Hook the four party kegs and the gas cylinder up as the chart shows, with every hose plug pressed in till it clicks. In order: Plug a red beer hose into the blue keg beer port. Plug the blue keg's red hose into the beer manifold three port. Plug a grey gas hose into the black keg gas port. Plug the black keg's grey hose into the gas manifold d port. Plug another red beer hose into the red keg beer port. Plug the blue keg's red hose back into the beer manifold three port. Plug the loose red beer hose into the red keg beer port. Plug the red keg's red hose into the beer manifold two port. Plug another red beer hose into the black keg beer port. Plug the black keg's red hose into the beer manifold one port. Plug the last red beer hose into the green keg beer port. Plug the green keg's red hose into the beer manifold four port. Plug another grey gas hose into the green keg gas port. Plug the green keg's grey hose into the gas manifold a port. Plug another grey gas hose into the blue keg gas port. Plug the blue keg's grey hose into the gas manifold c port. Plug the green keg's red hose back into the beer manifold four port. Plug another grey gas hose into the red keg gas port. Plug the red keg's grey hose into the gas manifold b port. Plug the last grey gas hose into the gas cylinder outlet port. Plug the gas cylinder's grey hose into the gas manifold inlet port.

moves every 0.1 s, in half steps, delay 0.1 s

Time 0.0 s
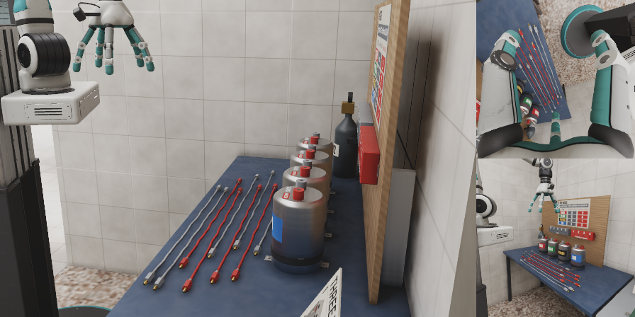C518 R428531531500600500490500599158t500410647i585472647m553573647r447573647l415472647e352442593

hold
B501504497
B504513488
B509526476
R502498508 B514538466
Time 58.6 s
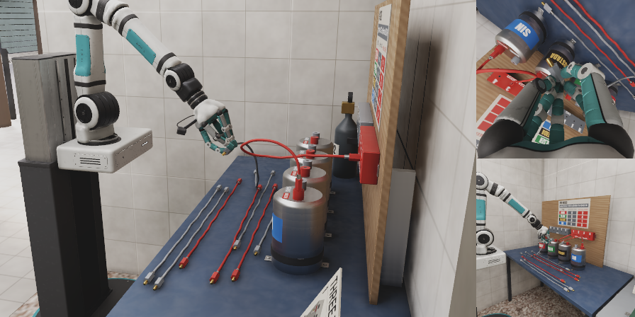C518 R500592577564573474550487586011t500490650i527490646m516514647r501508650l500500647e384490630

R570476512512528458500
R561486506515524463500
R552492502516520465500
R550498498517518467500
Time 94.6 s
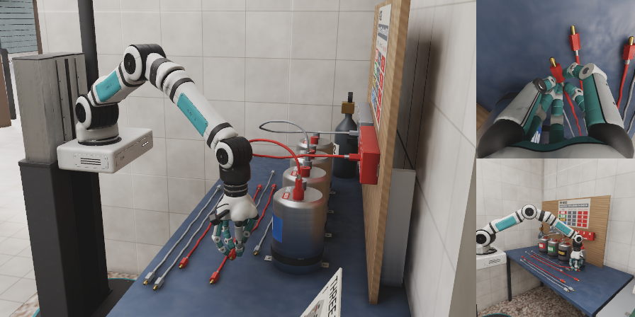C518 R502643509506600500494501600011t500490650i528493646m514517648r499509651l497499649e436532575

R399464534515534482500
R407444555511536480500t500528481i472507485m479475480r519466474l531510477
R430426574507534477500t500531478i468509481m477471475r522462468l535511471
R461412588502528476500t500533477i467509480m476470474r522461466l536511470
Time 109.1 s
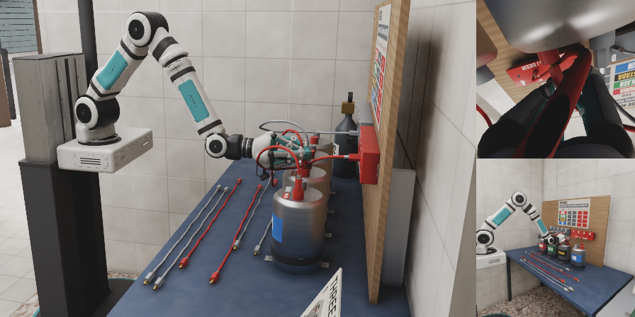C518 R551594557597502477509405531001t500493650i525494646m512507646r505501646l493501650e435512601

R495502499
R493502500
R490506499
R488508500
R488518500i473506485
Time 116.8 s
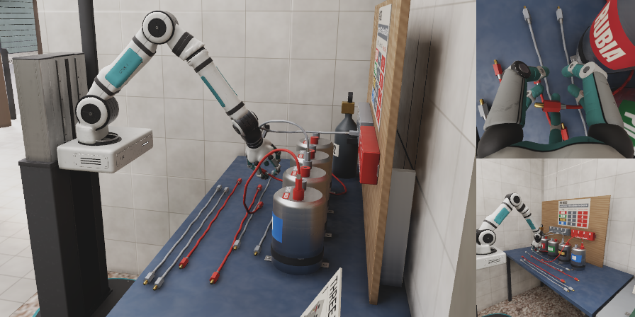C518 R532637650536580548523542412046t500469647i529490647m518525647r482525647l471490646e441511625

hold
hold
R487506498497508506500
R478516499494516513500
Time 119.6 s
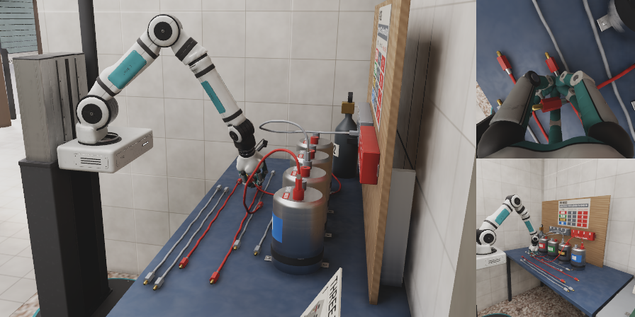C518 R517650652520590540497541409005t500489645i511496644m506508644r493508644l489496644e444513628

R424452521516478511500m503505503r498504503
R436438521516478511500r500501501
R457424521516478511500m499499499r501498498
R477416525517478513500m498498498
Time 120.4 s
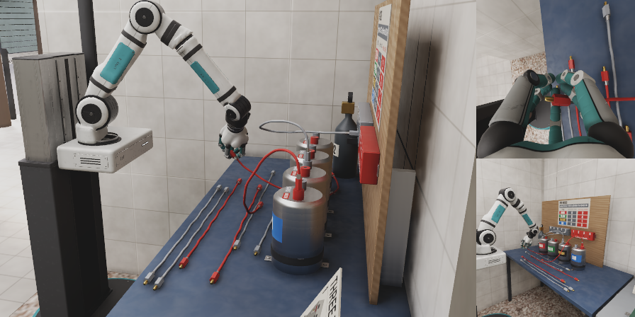C518 R498623666490578561516562423016t500485647i514495646m510513647r490513647l486495646e431503629

R536496553m500499500
R543498542
R545498536
R545498536
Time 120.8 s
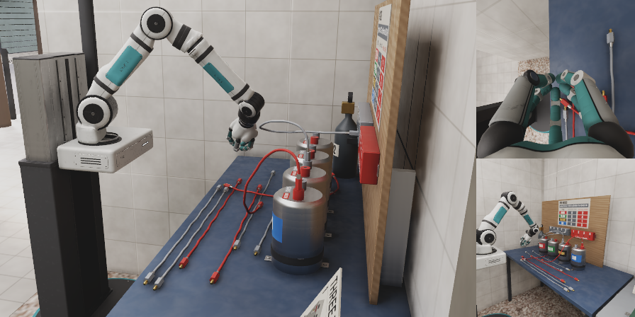C518 R506622678483575564518566427014t500485647i514495646m509512647r491512647l486495646e439508633

R545498536
R541498534502500499500
R528498523
R514496512
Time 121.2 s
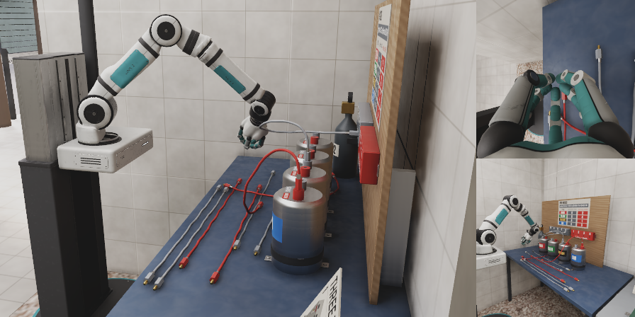C518 R516622686483575564518566427014t500485647i514495646m509512647r491512647l486495646e445514636

R506496506
hold
hold
R496498498
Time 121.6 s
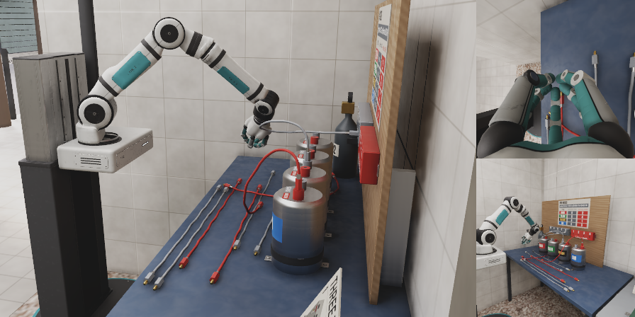C518 R518622688483575564518566428014t500485647i514495646m509512647r491512647l486495646e446515637

R496498500t500499500i502500501m501502500r499502500l498499501
R494498513
R491498528t500499500
R488498535t500499500l499500500
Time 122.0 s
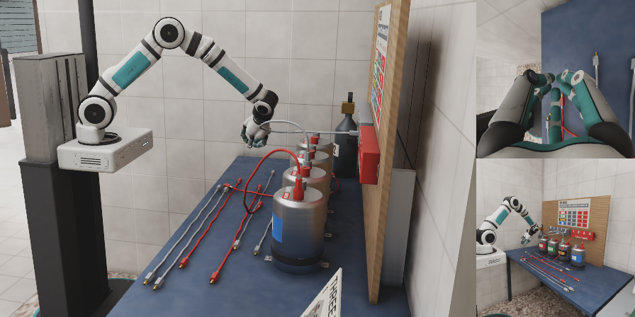C518 R518622690483575564518567428016t500484647i515495647m510513647r491513647l485495647e446515638

R489496532
R493496523
R494498513
R494498506
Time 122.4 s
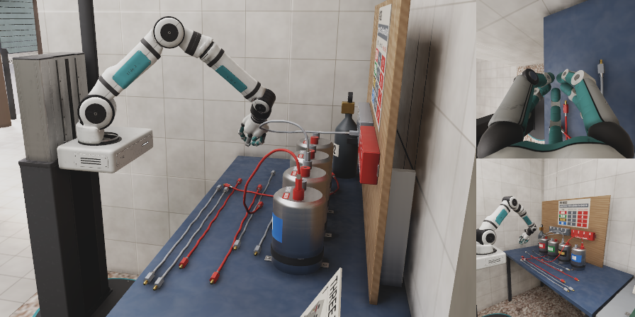C518 R516622697483575564518566428018t500483647i515495647m510513647r490514647l484495647e445515641

hold
hold
R499498498
R499498494t500499500i502499500m501501500r499501500l499500500
R494502471499506503500t500495500i505498500m503504500r497504500l495498500
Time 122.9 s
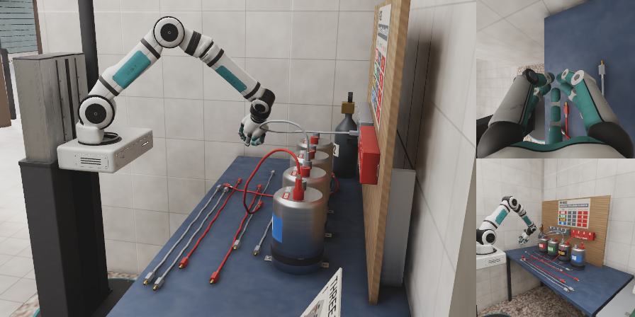C518 R516622697483575564518567428018t500483647i515495647m510513647r490514647l484495647e445515641

R489508442498508504500t500492500i508497500m505507500r495506500l492497500
R486510418493494495500t500490500i510497500m506509500r494509500l490497500
R487512406486476488500t500490500i510497500m506508500r494508500l490497500
R487512410482462481500
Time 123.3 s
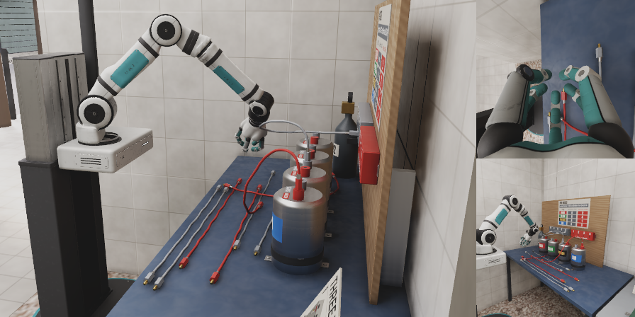C518 R514624683484577561521563425035t500474647i524492647m515520646r485520647l476492647e444513637

R486512418480452477500t500497500
R488512421479448480500
R488514421479446484500
R489518423479446487500
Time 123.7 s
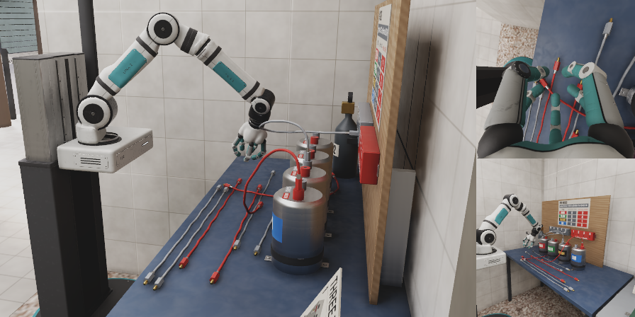C518 R511627664478588542555547431045t500469647i529491647m518524646r482524647l471491647e443512633

R490520427479450492500
R491530441484458496500
R494538457488470500500
R496532477492482502500
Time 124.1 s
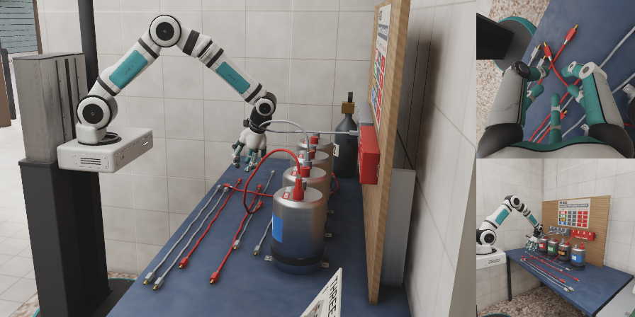C518 R510634650472593522578536449045t500469647i529491647m518524646r482524647l471491647e445514632

R498518492
R497508499498498501500
hold
hold
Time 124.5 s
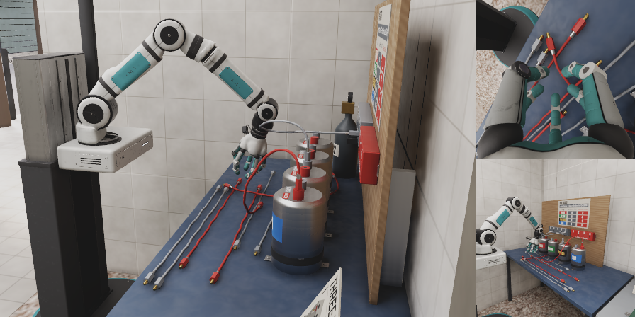C518 R509638648469593518580536452045t500469647i529491647m518524646r482524647l471491647e448517632

hold
R500494472500506500500
R503490442500516500500
R504488416501530497500
R502486404501542497500
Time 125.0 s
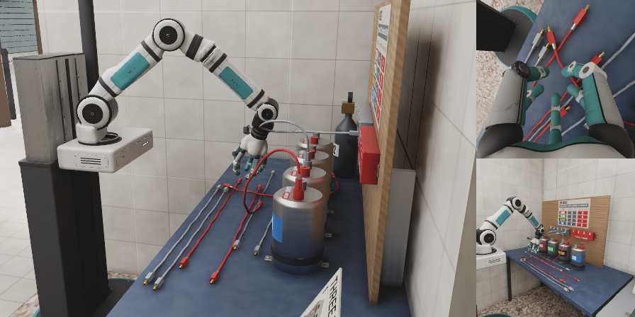C518 R510637642470593520577536448045t500469647i529491647m518524646r482524647l471491647e447516629

R501486402499548498500
R504486407499552498500
R505486409499556498500
R503486410499556498500
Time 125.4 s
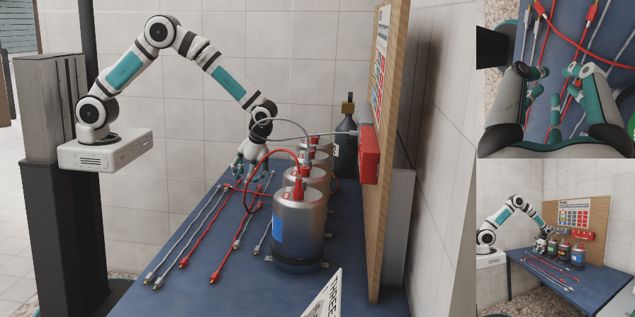C518 R511634622481594529555535424045t500469647i529491647m518524646r482524647l471491647e444514618

R502486408499554498500
R502488408501554497500
R502492408501554497500
R502498413502550499500
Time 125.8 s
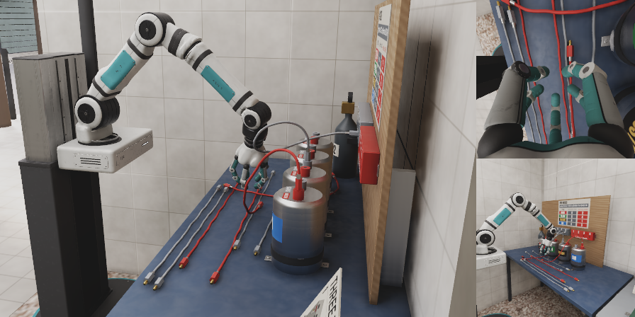C518 R513632602495594534518534408045t500469647i529491647m518524646r482524647l471491647e439512609

R503512431501538502500
R503526450502526503500
R501526474501514502500
R498516492501506502500
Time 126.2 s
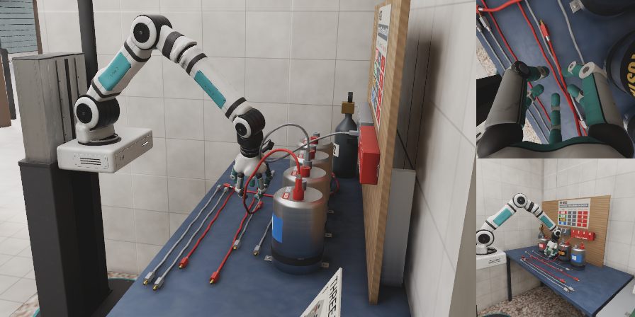C518 R514634586505593536490536407045t500469647i529491647m518524646r482524647l471491647e439515601

R498506501
hold
hold
hold
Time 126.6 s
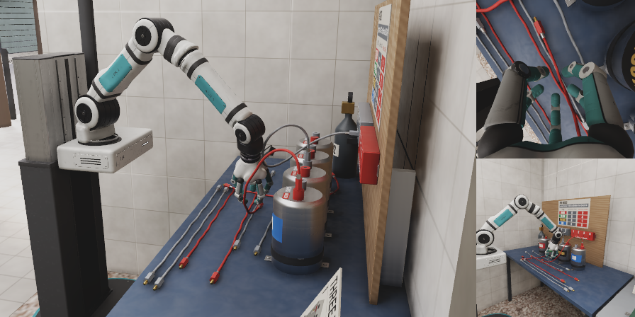C518 R514637585505593536487536408045t500469647i529491647m518524647r482524647l471491647e440516600

R497522502510508497500
R493548504520514495500
R492558502520516495500
R495552503516514495500t500502500i498501500m499499500r501499500l502501500
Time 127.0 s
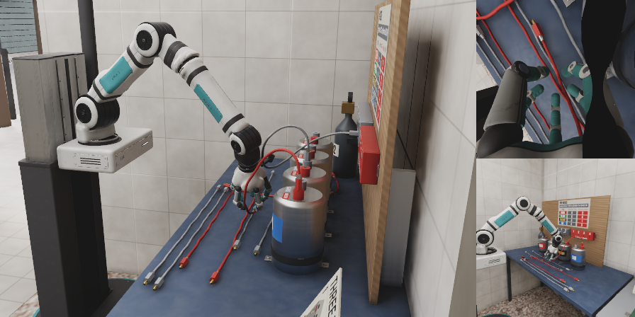C518 R514644586509589544482545412045t500469647i529491647m518524646r482524647l471491647e441519597

R497544502511508498500t500506500i494502500m497496500r503496500l505502500
R498536501t500509500i491503500m495493500r505493500l508503500
R498520501t500511500i489503500m493491500r507491500l510503500
Rt500506500m493491500r507491500l511503500
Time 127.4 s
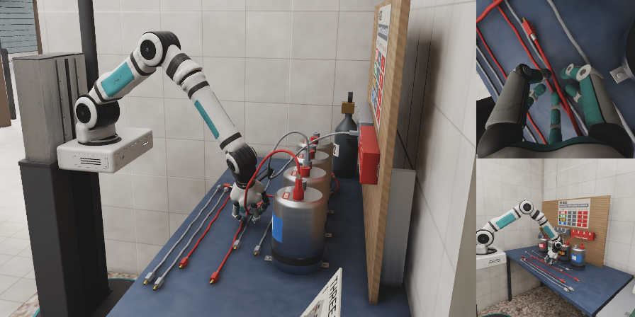C518 R514653587512586549478550417033t500476647i523493647m515520647r485520647l476493647e445525593

Rt500506500i494502500m497496500r503495500l506502500
Rt500503499i497501499m498498499r502498499l503501499
Rt500505498i494502497m497496497r503495497l505502497
Rt500502500i498501500m499499500r501498500l502501500
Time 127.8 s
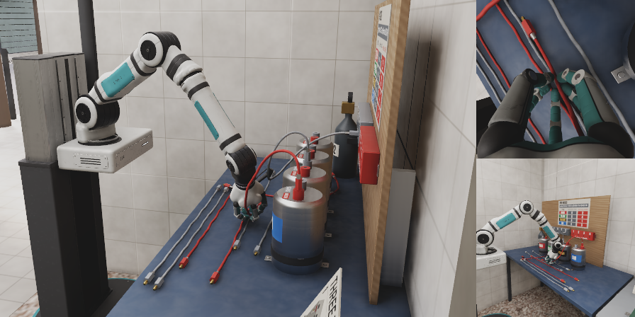C518 R514653587513587549478550416018t500483646i516495647m510514646r490514647l484495647e445526593

Rt500502500i497501499m498498499r502498499l503501499
Rt500504498i493502497m496495497r504495497l506502497
Rt500500501i501500500m500500501r500500501l500500501
R500496500t500499501
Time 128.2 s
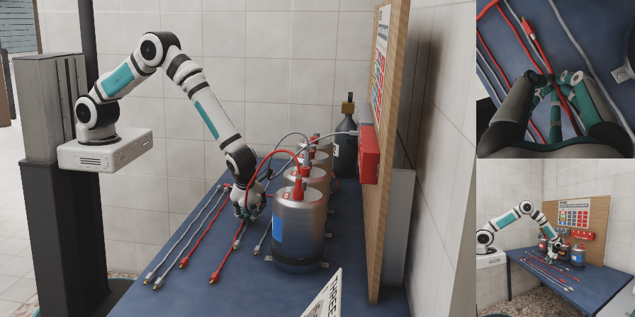C518 R514653587513587549478550416010t500486646i512496645m507511645r493510645l488496645e445526593

R500486500500496500500t500498501i503499501r498502502l497499502
R500472504502492499500t500499500i501500501
R501444509503488501500
R501418513503482501500
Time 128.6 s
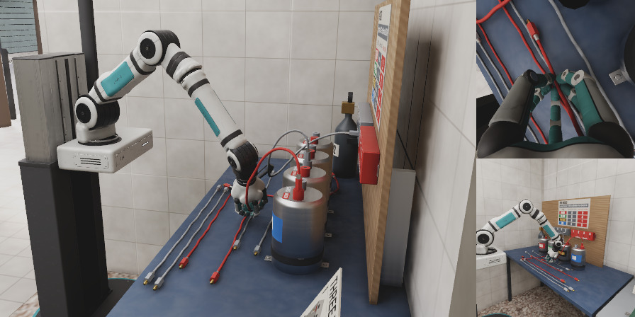C518 R514649587511586550481551416015t500485647i515495647m509513647r491512647l486495647e444524593

R497406515504478502500
R489406520504476502500
R470418532505476501500
R448434542505476501500
